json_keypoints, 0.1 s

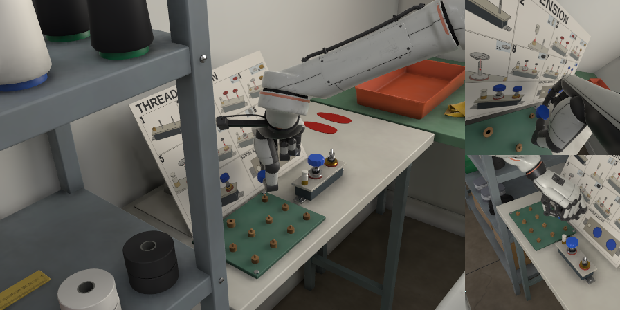R 580 107 65, -1 0 -100, 72 -69 0, 17, tips 24 40 154, 24 92 156, 9 64 89, -14 61 79, -31 60 72. Base. Camera -41 831 656, 62 -62 -48, -72 -69 -5
{"arm": {"points": [580.4, 107.5, 184.5, 566.1, 120.1, 64.6, 593.1, 94.5, 64.5], "thumb": [23.9, 39.6, 154.3], "index": [24.4, 92.5, 155.8], "middle": [9.3, 63.6, 88.6], "ring": [-14.1, 61.1, 79.3], "little": [-31.3, 59.6, 72.2]}, "base": [0.0, 0.0, 0.000]}

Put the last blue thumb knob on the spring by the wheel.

{"arm": {"points": [572.6, 72.7, 196.8, 563.6, 79.3, 76.8, 581.4, 66.8, 76.8], "thumb": [24.2, 48.0, 151.1], "index": [26.0, 84.8, 153.4], "middle": [9.3, 63.6, 88.5], "ring": [-14.3, 61.5, 79.0], "little": [-30.7, 59.6, 72.2]}, "base": [0.1, 0.0, 0.000]}
